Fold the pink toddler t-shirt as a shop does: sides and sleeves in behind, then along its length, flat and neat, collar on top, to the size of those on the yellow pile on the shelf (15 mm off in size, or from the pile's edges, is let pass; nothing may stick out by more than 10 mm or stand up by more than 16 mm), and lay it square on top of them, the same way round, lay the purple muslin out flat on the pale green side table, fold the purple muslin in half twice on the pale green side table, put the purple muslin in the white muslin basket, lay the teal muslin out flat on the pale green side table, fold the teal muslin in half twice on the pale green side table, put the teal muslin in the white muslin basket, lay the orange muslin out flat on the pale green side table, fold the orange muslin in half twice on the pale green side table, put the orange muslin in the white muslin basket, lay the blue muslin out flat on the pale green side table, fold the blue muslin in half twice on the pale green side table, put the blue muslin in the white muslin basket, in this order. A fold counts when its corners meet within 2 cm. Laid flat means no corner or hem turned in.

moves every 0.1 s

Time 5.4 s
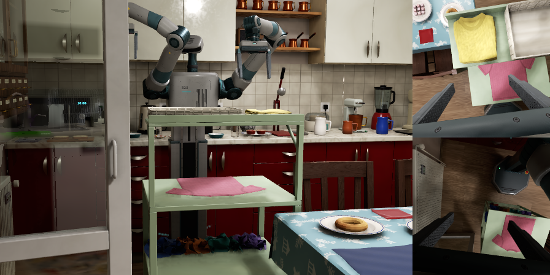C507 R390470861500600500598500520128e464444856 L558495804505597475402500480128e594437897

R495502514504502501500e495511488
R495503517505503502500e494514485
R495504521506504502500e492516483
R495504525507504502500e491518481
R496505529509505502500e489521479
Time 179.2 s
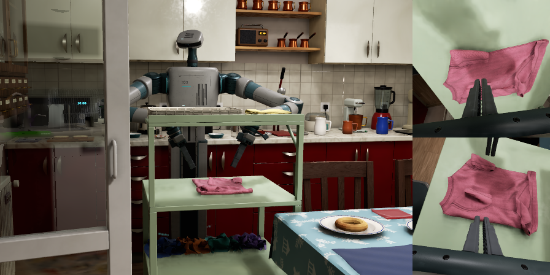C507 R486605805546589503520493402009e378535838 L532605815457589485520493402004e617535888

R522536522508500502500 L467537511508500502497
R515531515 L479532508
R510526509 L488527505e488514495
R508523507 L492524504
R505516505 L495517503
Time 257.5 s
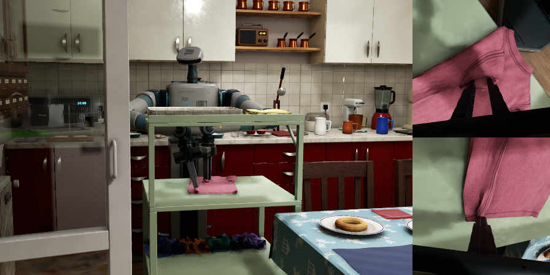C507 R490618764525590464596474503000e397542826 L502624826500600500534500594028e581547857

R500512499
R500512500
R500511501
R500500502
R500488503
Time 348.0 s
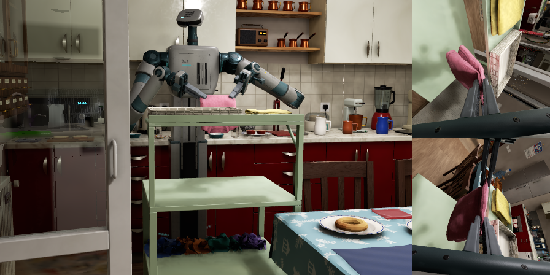C507 R501519815582546466514426434007e394552864 L531519821454554429514426435008e624522911

R517457491500500500500 L517456491
R517456491 L517457491
R518457491 L517458491
R519459491 L519459490501500501500
R521462490501500500500 L521461490
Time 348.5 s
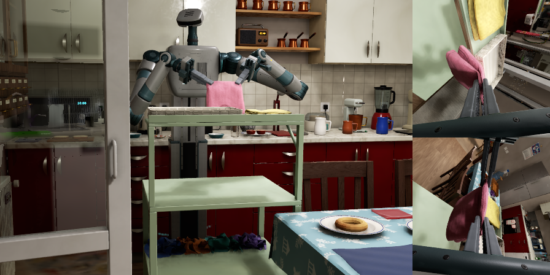C507 R508502810582546466514426434007e405541850 L538502816454554430514426434008e628510907

R522463489502500500500 L523463489502500500500
R523464489e533471474 L524464489502500500500
R524464489502500500500 L523465489
R524465489 L523465489502500501500
R523465489502501500500 L523465489
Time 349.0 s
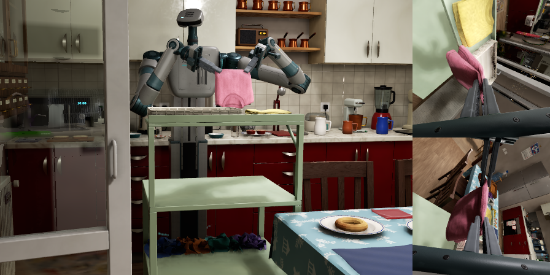C507 R519488805582547467515428432007e418529839 L548488811454556431514428432008e630500905

R523465490 L523464489
R523465490502500500500 L523464489501500500500
R521466490 L522466490502499500500
R515475493 L515475493
hold
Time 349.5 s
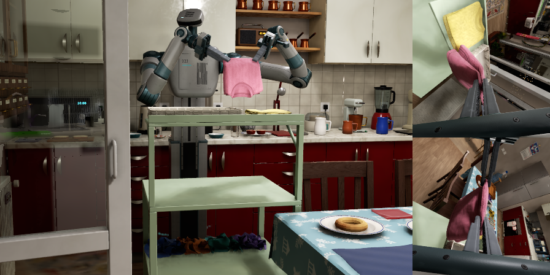C507 R527476801581549468515429431007e428515832 L557476807454557432515430430008e631492902

L501494499
hold
hold
hold
hold
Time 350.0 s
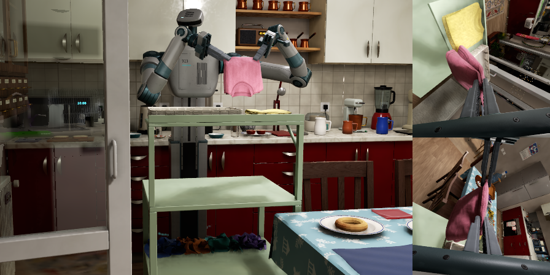C507 R528475801582548468515429431007e429514831 L557475807454557432515430431008e631491901

hold
L498499502
hold
hold
L498499501
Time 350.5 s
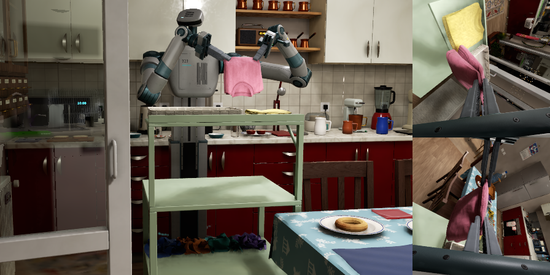C507 R528475801582548468515429431007e429515831 L557475807454557432515430431008e631491902

hold
hold
hold
hold
hold
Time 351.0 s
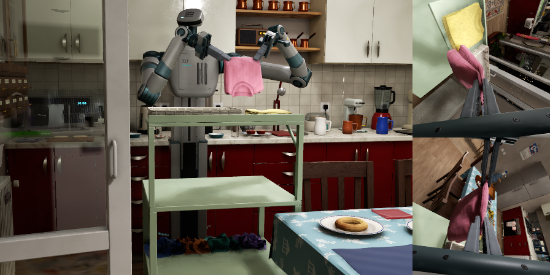C507 R528475801582548468515429431007e429515831 L557475807454557432515430431008e631491902

hold
hold
hold
hold
hold
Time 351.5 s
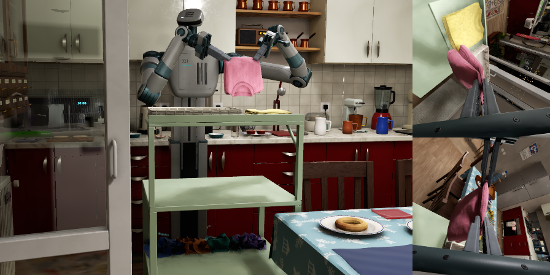C507 R528475801582548468515429431007e429515831 L557475807454557432515430431008e631491902

hold
hold
hold
hold
R499499499e504501501 L500499499
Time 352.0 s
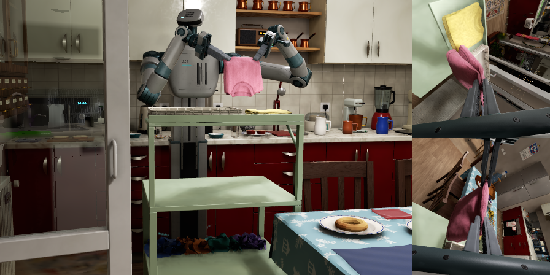C507 R528475801582548468515429431007e429515831 L557475807454557432515430431008e631491902

R506498488e509497500 L507498487
R515498474e514492498 L515498474500501500500
R523498463e518488497 L522498463
R526498457500501500500 L525498458
R526498456 L526497456
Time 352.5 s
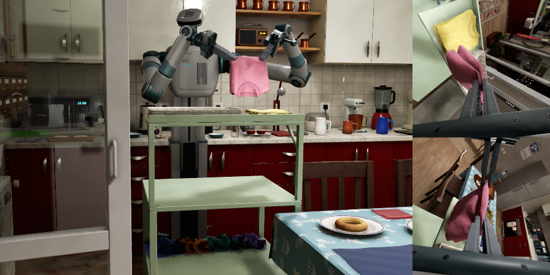C507 R535475789581549469515430430007e434511831 L565475795453557433514430430008e628491898

R525497456 L526496457
R525497457 L526496458499499499500
R525496457e524478497 L525496458
R526497457e526476498 L526497457
R525497458e527474498 L525498457
